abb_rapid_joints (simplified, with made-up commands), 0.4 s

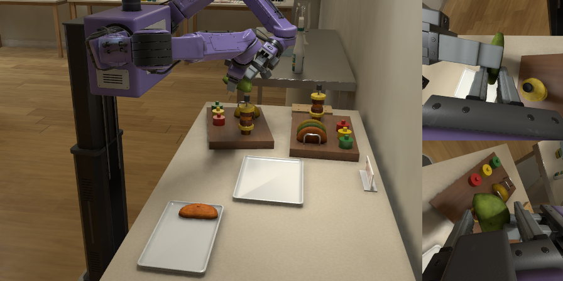R joints 106 47 75 114 -23 -61 -108, 402 -6 243, -24 71 -66, 25 70 67, 72. L joints 131 19 32 93 41 -81 33, 436 16 243, -48 -68 -56, -25 71 -66, 20. Torso joints 811. Base. Camera 672 -1480 649, -21 90 -39, 97 23 1
T_ROB_R: MoveAbsJ [105.8,47.4,75.1,113.5,-23.4,-61.1,-107.7], v10, fine, tool0;
T_ROB_R: g_MoveTo 72.0;
T_ROB_L: MoveAbsJ [131.0,18.6,32.3,93.3,41.3,-81.2,33.4], v10, fine, tool0;
T_ROB_L: g_MoveTo 20.1;
Set_torso [810.7];
Set_base [0.0,0.0,0.0];

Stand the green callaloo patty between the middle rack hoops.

T_ROB_R: MoveAbsJ [108.5,51.2,75.5,112.9,-19.8,-66.7,-106.5], v80, fine, tool0;
T_ROB_L: MoveAbsJ [131.0,18.7,32.2,93.3,41.2,-81.3,33.3], v10, fine, tool0;
T_ROB_L: g_MoveTo 18.8;
Set_base [-0.1,0.0,0.0];
